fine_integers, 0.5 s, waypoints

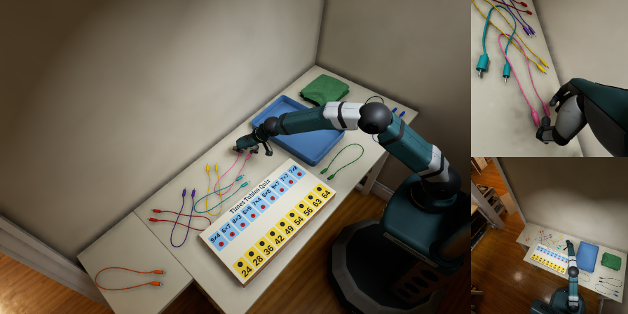R 734 221 40, 11 -17 -98, 84 55 0, 15, tips 17 26 106, 17 68 107, 6 43 75. Base. Camera 155 825 1098, 45 -41 -79, -75 -66 -8
73362,22095,3956,14069,26004,-1478,1507,1688,2566,10640,1733,6803,10724,618,4343,7474,0,0,0

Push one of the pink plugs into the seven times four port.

72627,22051,522,16197,25782,-873,1516,1704,2602,10685,1725,6826,10692,615,4276,7437,1,0,0
